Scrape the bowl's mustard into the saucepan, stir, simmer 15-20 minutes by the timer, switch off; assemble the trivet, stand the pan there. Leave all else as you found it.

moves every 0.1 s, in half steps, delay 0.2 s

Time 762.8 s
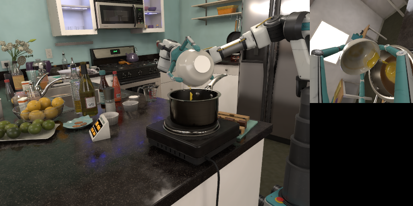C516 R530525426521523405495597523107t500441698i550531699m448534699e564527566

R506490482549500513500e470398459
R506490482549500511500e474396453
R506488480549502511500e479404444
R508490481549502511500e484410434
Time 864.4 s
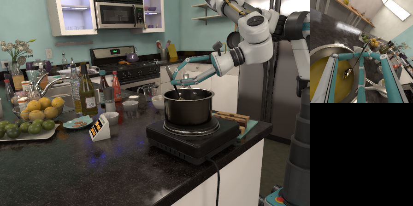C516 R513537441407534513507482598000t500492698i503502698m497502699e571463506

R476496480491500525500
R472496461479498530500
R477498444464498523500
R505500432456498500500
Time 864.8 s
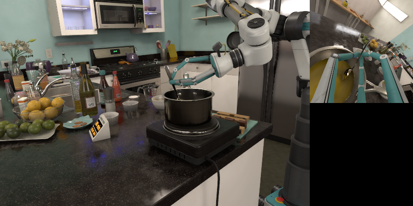C516 R510537440405527512508485599000t500492698i503502698m497502699e572465502

R533504433458496476500e496508502
R564504462478496456500e491486527
R580504502501496448500
R570502547528496457500
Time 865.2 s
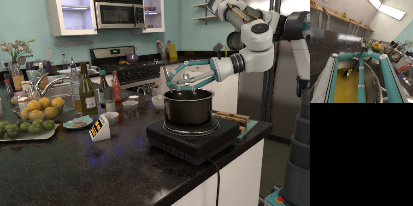C516 R511538429405531505508507599000t500492698i503502698m497502699e571467502

R540500578547496474500
R498496586552498503500
R460492574546498527500
R437488532524498545500
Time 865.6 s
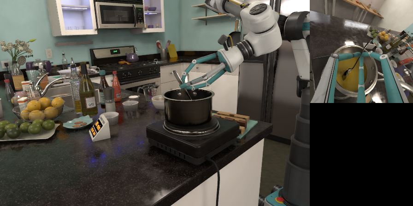C516 R521540436413549509506491599000t500492698i503502698m497502699e570462508

R433488485499498552500
R447490447472498543500
R473494427453496526500
R506498422450496497500
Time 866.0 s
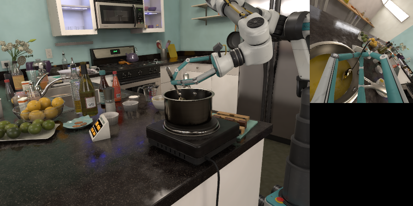C516 R510537442405527513508481598000t500492698i503502698m497502699e572465502

R537502429456496474500
R564504460476498455500
R580506500499496448500
R568502539524496458500
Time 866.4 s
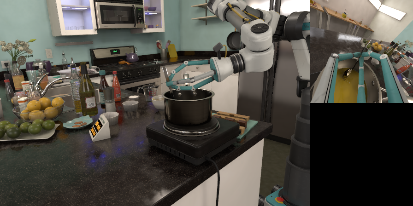C516 R511538429405531505507506600000t500492698i503502698m497502699e571468502

R542498562537496473500
R500494556534498499500
R466490535522500522500
R443488504504500543500
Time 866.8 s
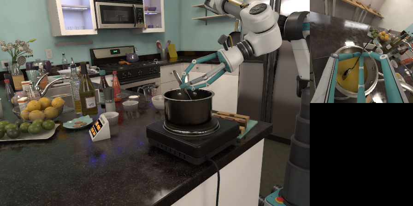C516 R521540435413549508506494600000t500492698i503502698m497502699e570464508

R436490480489500551500
R447492465478500542500
R468496463475500526500
R500498476484500500500
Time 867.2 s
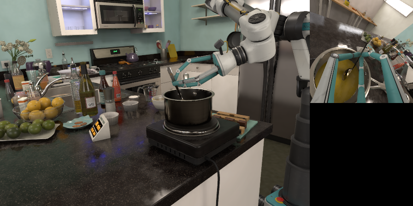C516 R511537436405530509508493599000t500492698i503502698m497502699e571467503

R533498493498498478500
R556498524518498464500
R565500551532498459500
R550502563537500470500
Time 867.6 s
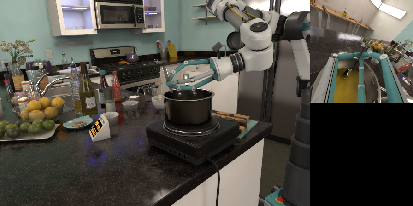C516 R511537433405531507508500600000t500492698i503502698m497502699e571466504

R525500557531500487500
R492496523513500507500
R467494485492500521500
R459494444469500527500
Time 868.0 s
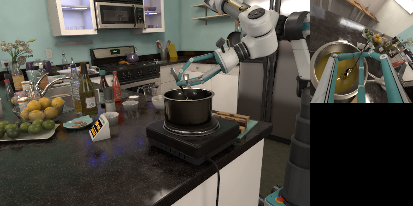C516 R518539442410543513506481598000t500492698i503502698m497502699e570462509

R464496420455500524500
R486498420455500512500
R506500436464498498500
R526500480489498487500
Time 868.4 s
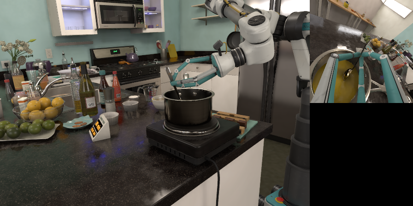C516 R511537434406532508508497600000t500492698i503502698m497502699e571467503

R533498527516498481500
R530496567538498484500e497468530
R520494586549498491500
R499494566538500502500
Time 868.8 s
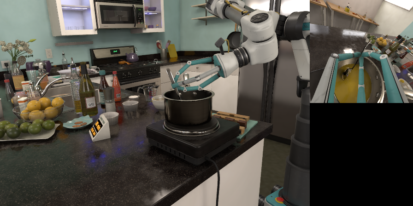C516 R514538431408539506507502600000t500492698i503502698m497502699e570466505

R485494535523500510500
R483496508509500511500
hold
R498498498500502504500
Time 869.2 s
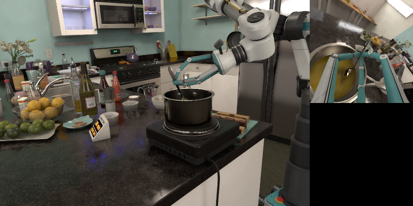C516 R514538441408536512506482598000t500492698i503502698m497502699e570463507

hold
hold
hold
R504496498
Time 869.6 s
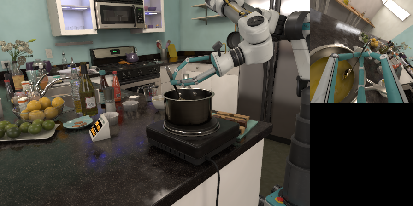C516 R513537441407534513507482598000t500492698i503502698m497502699e571464506

hold
hold
hold
hold
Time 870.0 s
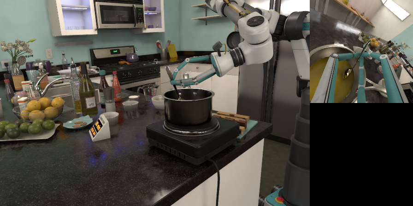C516 R513537441407534513508482598000t500492698i503502698m497502699e571463506

hold
R504480500
R504460500
R504422500
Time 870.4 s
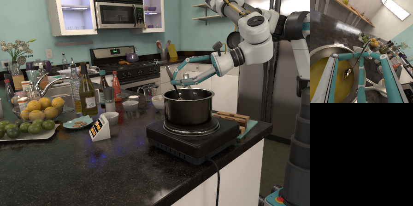C516 R513537441407534513508482598000t500492698i503502698m497502699e571463506

R504392500
R504368500
R504364504498502498500
R504384517492512495500
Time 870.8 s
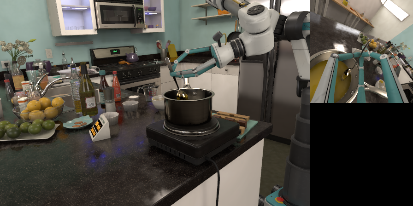C516 R513525441407534513508482598000t500492698i503502698m497502699e573455510

R503412532487524491500
R503452553477538484500
R503482569472550477500
R502502579468556475500e485510529
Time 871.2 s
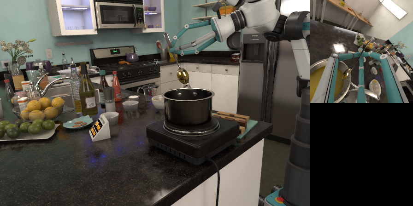C516 R513508445409538518514487598000t500492698i503502698m497502699e574448515

R502512583466556475500e491500529
R502512585466558475500e490498537
R503512587464560474500e494492544
R501512591465562472500e487500553
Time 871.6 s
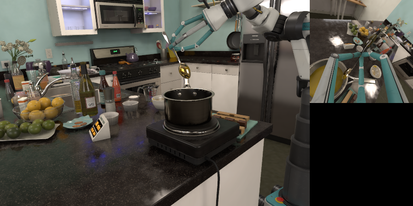C516 R514509459424555535542500591000t500492698i503502698m497502699e573449521

R501514593465562472500e482510563
R499514594465562472500e481512570
R498516596465560472500e482512577
R498514596465560472500e482518583
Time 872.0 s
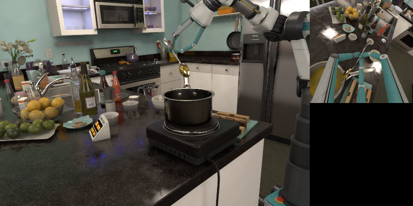C516 R515513474448573545571507570000t500492698i503502698m497502699e570449530

R500514597465560472500e479528590
R500516599465562470500e478540596
R498518600465562470500e482544601
R498518600465562472500
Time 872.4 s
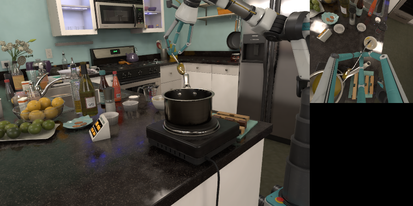C516 R516517490475588541591506541000t500492698i503502698m497502699e567452545

R500518602465562472500
R502518603465562472500
R502520603465560472500
R504522601465560472500
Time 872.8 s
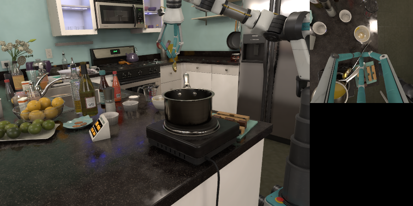C516 R517521505503596526600495507000t500492698i503502698m497502699e566460562

R507528593465558472500
R513548570468554475500
R520572542472546479500
R529600509477538484500
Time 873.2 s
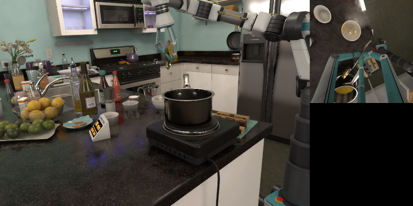C516 R519526520523597502595478477000t500492698i503502698m497502699e568470580

R538618484481532486500
R541626470483528486500
R542626464485526488500
R540628464485526488500
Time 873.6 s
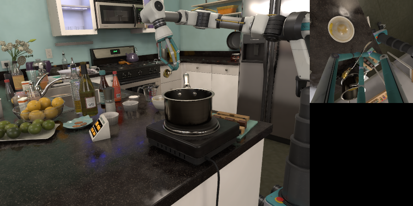C516 R523542521531594484585465461000t500492698i503502698m497502699e570481590

R542630462485526488500
R546632460485524490500
R549630457487520491500e508552517
R551620455490514495500e500542504
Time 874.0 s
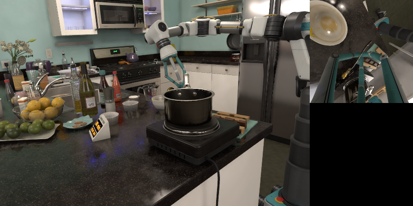C516 R530563514534590472576456452000t500492698i503502698m496502699e571491595

R547606454
R538584464
R526560476498502500500
R513538489
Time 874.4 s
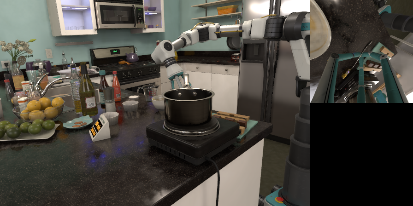C516 R537582506535587465571451449000t500492698i503502698m496502699e571497595

R507520495
R504508498
hold
hold
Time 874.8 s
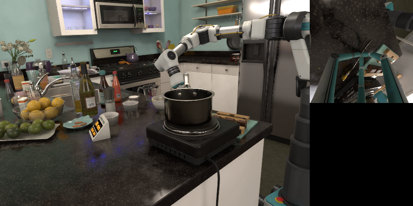C516 R539589504535587464570451449000t500492698i503502698m497502699e571499594

hold
hold
hold
Rt500512495i483490492m517490492
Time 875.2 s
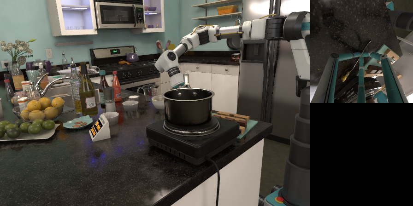C516 R539589504535587464570451449000t500492698i503502698m497502699e571499594

Rt500499500i500500501m500500501
Ri501500500m499500500
Rt500499500i501501500m499501500
Rt500499500i501501499m499501499
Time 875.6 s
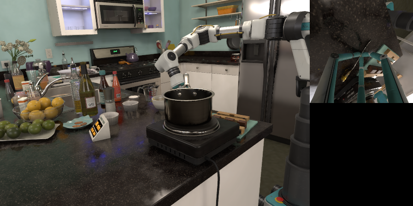C516 R539589504535587464570451449001t500490698i505502700m495503700e571499594

Rt500498499i502501499m499501499
Rt500490501i511506500m490505500
Rt500485501i515508500m488507500
Rt500483502i511506501
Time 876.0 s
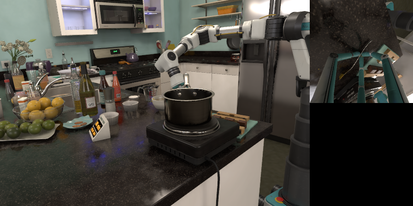C516 R539589504535587464570451449006t500488698i507504699m493504699e571499594

Rt500483502i504502500
Rt500484503
Rt500484503
R500502502t500484504
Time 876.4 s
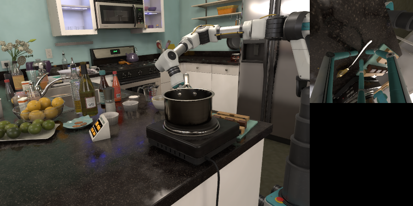C516 R539589504535587464570451449030t500480697i519511699m482511699e571499594

R500502502t500484504
R500500502t500484504
Rt500484504
R500500502t500484504
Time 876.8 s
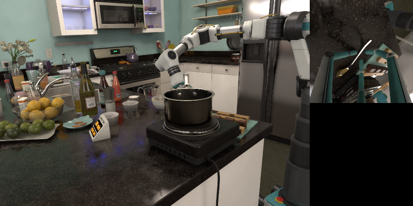C516 R539588504535587464570451449031t500477698i519511699m482511699e571499594

R500498502
R500490504t500477502i505503500m494503500
R497478508t500477501
R495458510t500479501
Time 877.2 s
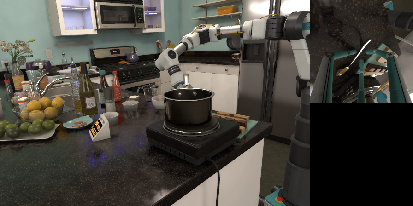C516 R539587504535587464570451449034t500474700i519511699m482511699e571498594

R493438511
R491422513500496504500t500501500
R490414517501486512500t500515499
R488416523502472522500t500518498
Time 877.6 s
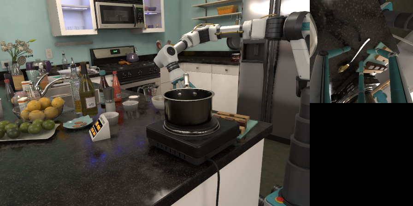C516 R538581505535587464570451449057t500451701i524514699m476514699e572496596

R485420527501456534500t500514499
R485426533502446542500e516468520
R485430535501440546500e520468524
R485432535501438548500
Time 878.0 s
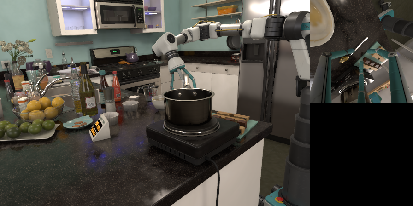C516 R535568510528591469584461461044t500471700i524514699m476514699e574491599

R485432535503434551500
R484432537503434553500
R484430539503432555500
R486432541501434552500
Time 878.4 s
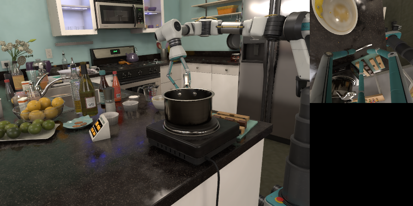C516 R530558516511597477599487494043t500472700i524514699m476514699e578487604

R486434541501436550500
R486436539501436548500
R484436541501436550500
R484436541503434553500
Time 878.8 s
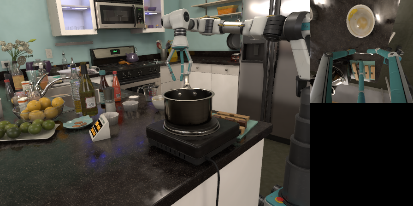C516 R526547523491597478594516530043t500472700i524514699m476514699e585488612

R484434543503434553500
R484434545503434553500
R482434544501432552500
R482436544501434552500
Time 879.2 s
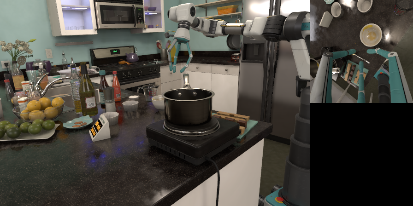C516 R522537529472592472568540561043t500472700i524514699m476514699e594491620

R484440543501438550500
R484448537502446544500
R489460527501458534500
R492472517500470522500
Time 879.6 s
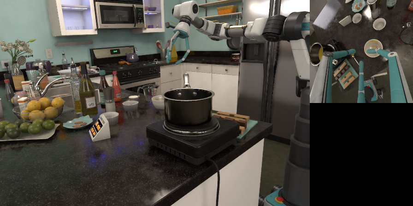C516 R517526536460582460529553579043t500472700i524514699m476514699e604497627

R497484510501484512500
hold
hold
hold
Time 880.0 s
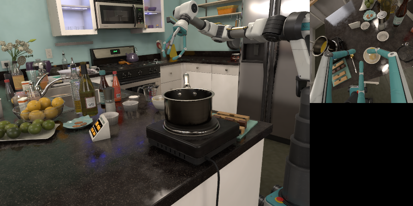C516 R516522539457577453509556583043t500472700i524514699m476514699e607498629

hold
hold
hold
B497496505
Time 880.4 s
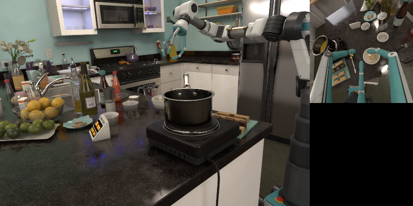C516 R516522539457577453508555583043t500472700i524514699m476514699e608498629

B493489514
B487480525
B482472535
R499500508498500500500 B477465544
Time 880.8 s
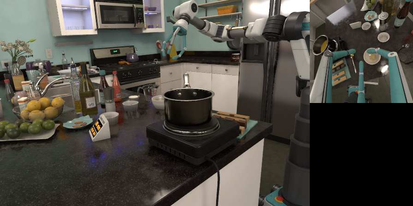C516 R516521536458577452506555583043t500472700i524514699m476514699e603498631

B473458551
B470453559
B468448565
B466445570
